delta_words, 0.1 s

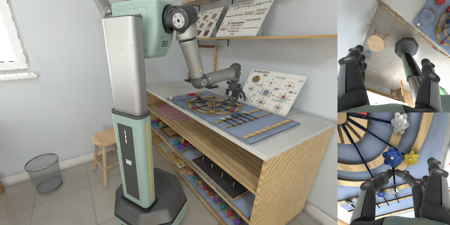R 484 425 1254, 10 99 3, 94 -11 33, 0, tips 0 -10 145, 23 80 145, 0 8 146, -23 79 145. L -224 -7 1562, 0 100 0, 85 0 -53, 126, tips 0 76 145, 23 -74 147, 0 -74 147, -23 -74 147. Base. Camera 1308, -1 38 92, 100 2 0

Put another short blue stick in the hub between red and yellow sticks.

R left 37 down 1 away 47 cw 3 close 1t500506497i500500500m500490495r500500500 L right 0 B500500500
